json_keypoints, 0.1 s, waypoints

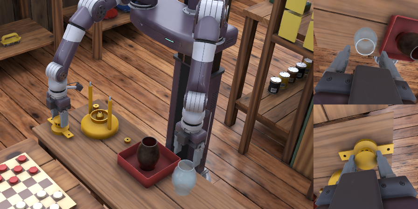R 571 -94 850, 0 1 -100, -1 -100 -1, 51. L 433 452 964, 0 0 -100, -1 -100 0, 74. Base. Camera 1351 1140 1983, -60 -55 -58, -71 70 8
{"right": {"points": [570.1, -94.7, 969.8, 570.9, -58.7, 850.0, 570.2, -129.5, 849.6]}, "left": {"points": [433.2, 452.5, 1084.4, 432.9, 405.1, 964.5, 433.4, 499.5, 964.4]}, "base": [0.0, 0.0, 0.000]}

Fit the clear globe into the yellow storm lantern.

{"right": {"points": [570.0, -95.2, 969.3, 570.8, -64.3, 849.5, 570.1, -125.1, 849.2]}, "left": {"points": [430.9, 452.8, 1068.2, 430.7, 405.2, 948.4, 432.0, 499.6, 948.0]}, "base": [0.5, -0.6, 0.001]}
